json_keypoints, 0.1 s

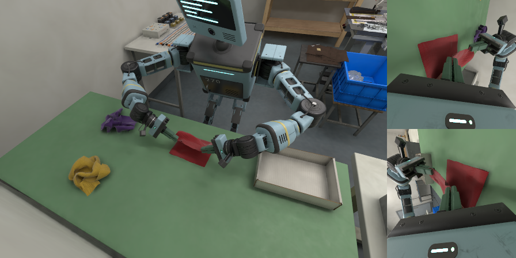R 573 -76 81, 1 85 -52, 30 -50 -81, 2. L 584 78 79, 0 -85 -53, -29 -50 81, 2. Base. Camera 1038 264 751, -60 -31 -73, -41 91 -5
{"right": {"points": [571.8, -178.6, 144.3, 569.3, -70.8, 90.4, 575.9, -82.1, 72.2]}, "left": {"points": [584.5, 180.1, 142.5, 580.6, 72.5, 88.3, 587.1, 83.7, 70.2]}, "base": [0.0, 0.0, 0.000]}

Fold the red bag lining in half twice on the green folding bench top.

{"right": {"points": [574.3, -177.8, 143.3, 572.2, -70.5, 88.2, 578.4, -83.9, 67.7]}, "left": {"points": [588.0, 178.8, 141.5, 584.8, 73.3, 83.6, 589.7, 83.9, 67.4]}, "base": [0.1, -0.1, 0.000]}
